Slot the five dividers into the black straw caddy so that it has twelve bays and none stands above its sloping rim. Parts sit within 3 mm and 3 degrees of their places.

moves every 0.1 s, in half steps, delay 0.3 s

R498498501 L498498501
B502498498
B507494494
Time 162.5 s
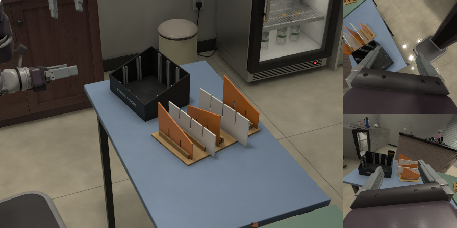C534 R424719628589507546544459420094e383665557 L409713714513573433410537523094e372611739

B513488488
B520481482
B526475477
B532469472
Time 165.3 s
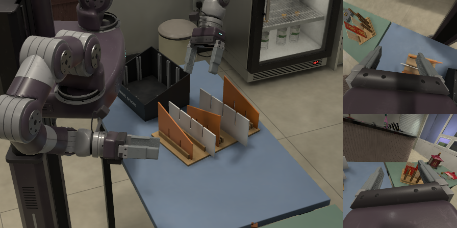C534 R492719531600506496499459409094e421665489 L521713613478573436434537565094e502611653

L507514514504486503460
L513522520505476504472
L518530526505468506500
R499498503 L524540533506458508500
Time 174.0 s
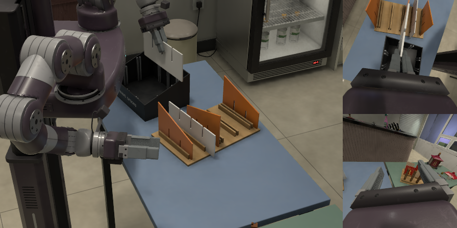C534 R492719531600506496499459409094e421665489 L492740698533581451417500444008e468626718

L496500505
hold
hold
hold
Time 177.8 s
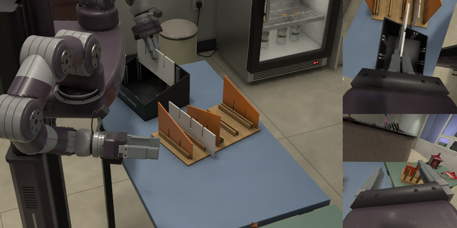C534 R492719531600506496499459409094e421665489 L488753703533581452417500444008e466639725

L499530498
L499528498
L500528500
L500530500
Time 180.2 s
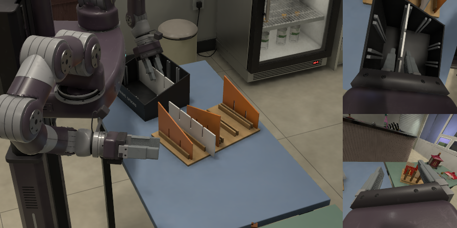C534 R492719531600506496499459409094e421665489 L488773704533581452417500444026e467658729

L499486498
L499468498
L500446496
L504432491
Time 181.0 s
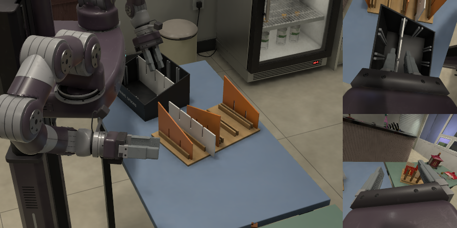C534 R492719531600506496499459409094e421665489 L488761702533582452417501444026e467647727

L544488402495498498500
L545494397494498497500
L546498394495498496500
L547498396495498496500
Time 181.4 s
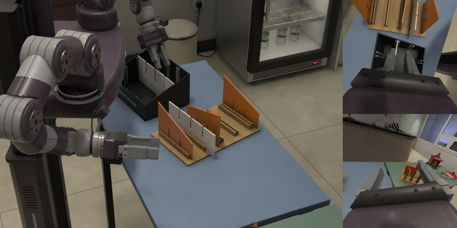C534 R492719531600506496499459409094e421665489 L496753685534580451418500443026e478638717

L546498394495498496500
L544498395495498496500
L544498395495498496500e578514396
L546498399495498496500e571514386
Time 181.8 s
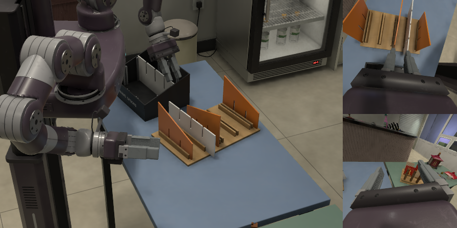C534 R492719531600507496499459409094e421665489 L504753665536578449418500442026e490640707

L541498406495498496500e558510386
L534498419496498497500e538506396
L526498439496498497500
L519498458
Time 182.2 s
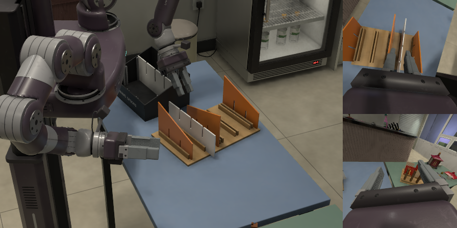C534 R492719530600507496499459409094e421665489 L514753643538576447419500442026e506642684

L509498479
Le486500491
hold
L499500503
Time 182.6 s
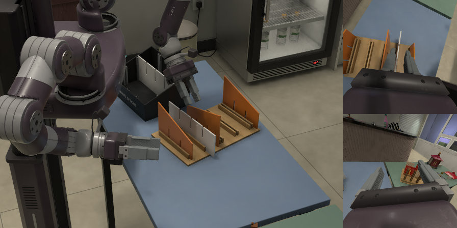C534 R492719530600507496499459409094e421665489 L519752631539575447419500441026e512643666

hold
hold
hold
hold
hold
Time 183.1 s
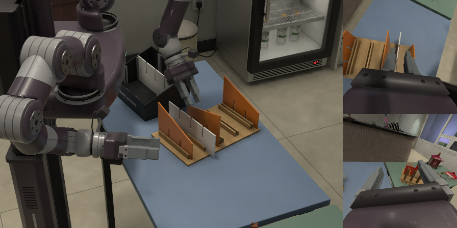C534 R492719530600507496499459409094e421665489 L519752631540575446419500441026e511643665

hold
L497500504
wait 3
L499512503
L499530503
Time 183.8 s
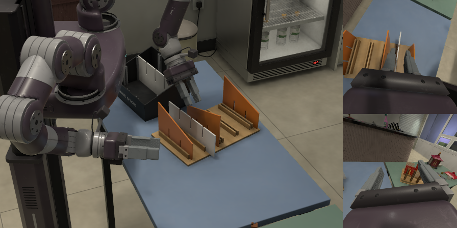C534 R492719530600507496499459409094e421665489 L519753631540575446419500441026e511643665

L500550504
L500564504
L498568505
L497564504
L499554503
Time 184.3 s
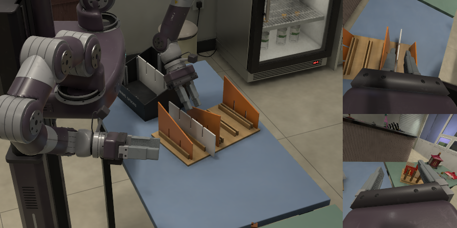C534 R492719530600507496499459409094e421665489 L519761631539574446419500441026e513653666

L499542503
L499528503
L498518501
L498508501e448496487
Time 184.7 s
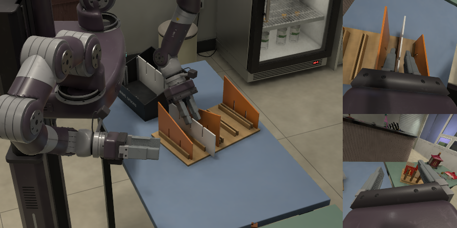C534 R492719530600507496499459409094e421665489 L519773631539574446419500441026e514664667

hold
L496496502502500499500
hold
hold
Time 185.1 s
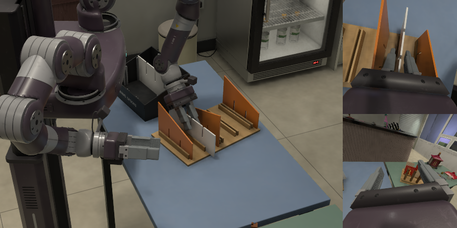C534 R493719530600507496499459409094e421665489 L519778632540574446420500441026e510668666

hold
hold
L498500501500500500474
hold
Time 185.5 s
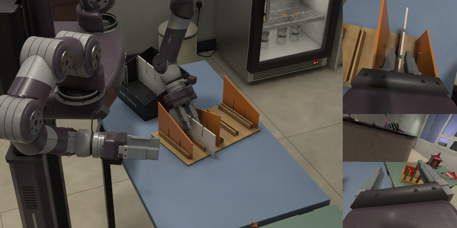C534 R492719530600507496499459409094e421665489 L519777632540575447420501441026e507667666

hold
hold
hold
hold
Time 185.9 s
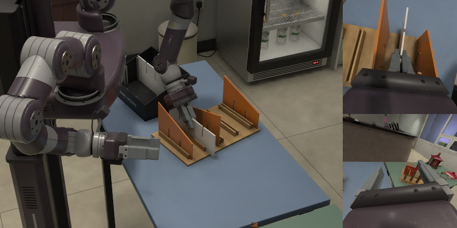C534 R492719530600507496499459409094e421665489 L519777632540575447420501441008e507667665

L499490503
L499478503
L500456500
L500436500
L500414500
L500400500
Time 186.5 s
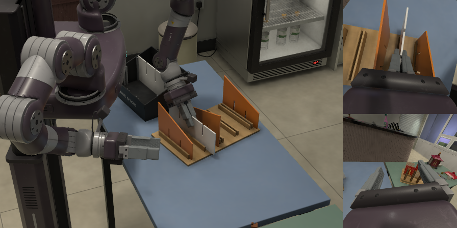C534 R492719530600507496499459409094e421665489 L519774632540575447420501441008e507665666

L500398500
L500406500
L500426500
L500448500
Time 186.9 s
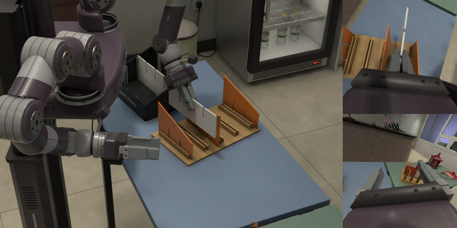C534 R492719530600506496499459409094e421665489 L519755632540575447420501440008e504647665

L501474502
L501490502
hold
hold
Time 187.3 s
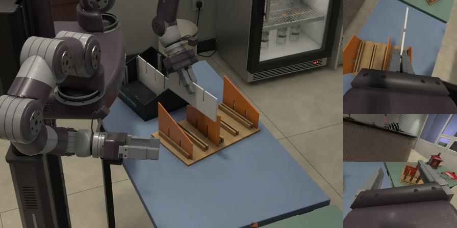C534 R492719530600506496499459409094e421665489 L518741632540575447420501441008e498630664

L491500514
L482502525
L470506543
L461508554
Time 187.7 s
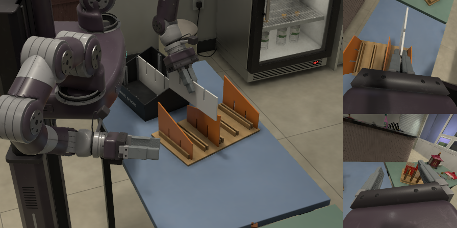C534 R492719530600507496499459409094e421665489 L519741632540575447420501441008e498629664

L452510568500502500500
L444512579
L440512584
L440514584501502502500
